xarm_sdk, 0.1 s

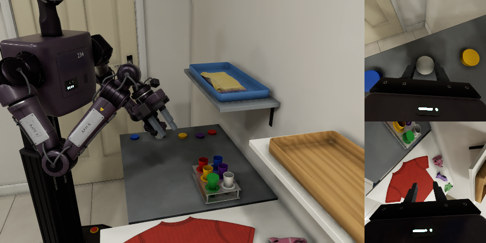R 539 -74 367, 59 2 -81, 81 3 59, 40. L 215 490 17, -9 61 -79, 99 14 0, 48. Base. Camera 917 -860 797, -35 84 -42, 92 38 -1
right.set_servo_cartesian([539.0, -74.3, 367.0, 143.8, 0.0, 92.0])
right.set_gripper_position(312)
left.set_servo_cartesian([215.1, 490.1, 17.5, -179.9, -37.8, 97.9])
left.set_gripper_position(371)
base.move(0.0, 0.0, 0.0)

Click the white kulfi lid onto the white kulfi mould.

right.set_servo_cartesian([539.1, -74.4, 366.9, 143.8, 0.0, 92.0])
left.set_servo_cartesian([216.7, 489.8, 22.5, -179.9, -37.8, 97.9])
left.set_gripper_position(327)
